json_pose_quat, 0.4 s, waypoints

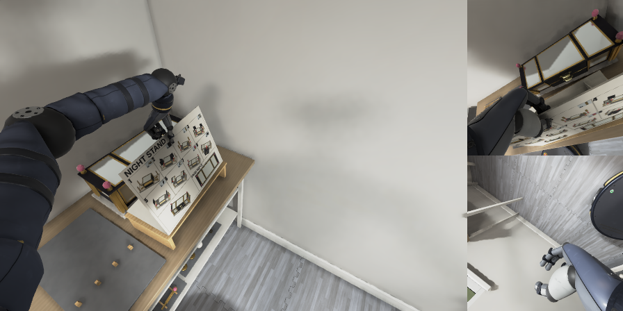R 57 -383 138, 90 -44 4, -2 -13 -99, 30, tips 15 24 125, 24 69 125, 6 69 126, -10 40 66, -21 39 60. L 643 375 360, -8 -33 -94, -4 -94 34, 0, tips 14 -41 124, 25 -51 124, 8 -54 125, -10 -43 56, -22 -41 51. Base. Head 13 44. Camera 131 18 839, 70 17 -69, 23 -97 0
{"right": {"position": [0.057, -0.383, 0.138], "rotation": [0.341, -0.403, 0.564, -0.635], "gripper": 0.030, "thumb": [0.015, 0.024, 0.125], "index": [0.024, 0.069, 0.125], "middle": [0.006, 0.069, 0.126], "ring": [-0.010, 0.040, 0.066], "little": [-0.021, 0.039, 0.060]}, "left": {"position": [0.643, 0.375, 0.360], "rotation": [0.170, 0.984, -0.029, -0.038], "gripper": 0.000, "thumb": [0.014, -0.041, 0.124], "index": [0.025, -0.051, 0.124], "middle": [0.008, -0.054, 0.125], "ring": [-0.010, -0.043, 0.056], "little": [-0.022, -0.041, 0.051]}, "base": [0.000, 0.000, 0.000], "head": [0.235, 0.762]}

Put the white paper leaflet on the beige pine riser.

{"right": {"gripper": 0.031, "thumb": [0.015, 0.023, 0.124], "middle": [0.005, 0.069, 0.125]}, "left": {"position": [0.652, 0.414, 0.343], "rotation": [0.239, 0.969, -0.029, -0.053], "thumb": [0.018, -0.069, 0.111], "index": [0.021, -0.042, 0.120], "middle": [0.004, -0.037, 0.115], "ring": [-0.011, -0.042, 0.056], "little": [-0.021, -0.041, 0.051]}, "head": [0.233, 0.762]}
